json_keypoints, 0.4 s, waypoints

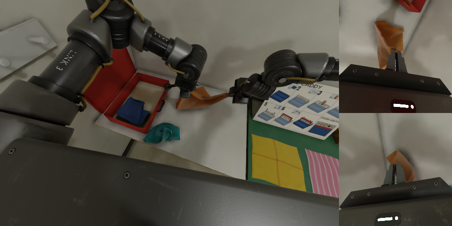R 578 -242 1040, 56 2 -83, -83 -4 -56, 6. L 565 1 1040, 56 -2 -83, 83 0 56, 4. Base. Head 10 58. Camera 118 12 1505, 52 9 -85, 17 -98 0
{"right": {"points": [510.6, -244.9, 1139.4, 588.4, -241.6, 1047.2, 566.6, -242.7, 1032.5]}, "left": {"points": [498.3, 3.7, 1140.1, 575.0, 0.9, 1047.1, 555.0, 0.8, 1033.7]}, "base": [0.0, 0.0, 0.000], "head": [0.175, 1.013]}

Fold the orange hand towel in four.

{"right": {"points": [552.6, -205.9, 1139.7, 630.2, -196.1, 1047.6, 607.4, -198.8, 1032.2]}, "left": {"points": [519.9, 41.3, 1139.4, 596.4, 44.5, 1046.3, 578.0, 43.0, 1033.8]}, "base": [-21.2, 0.8, -0.074]}
